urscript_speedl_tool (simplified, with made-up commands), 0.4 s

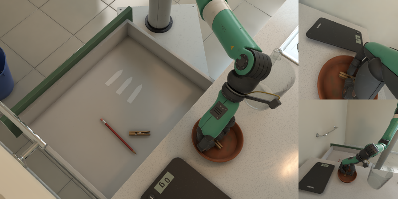R 217 975 348, 10 99 -13, -81 0 -59, 1, tips 24 41 134, 27 70 136, 9 56 81. Camera 1893, 3 90 44, 100 -3 0

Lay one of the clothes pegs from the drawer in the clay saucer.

speedl(in_tool([0.000, 0.000, 0.000, 0.00, 0.00, 0.00]), a=5)
rq_move(239)
set_thumb([0.000, -0.013, 0.000])
set_index([-0.002, 0.016, 0.000])
set_middle([0.000, -0.001, 0.003])
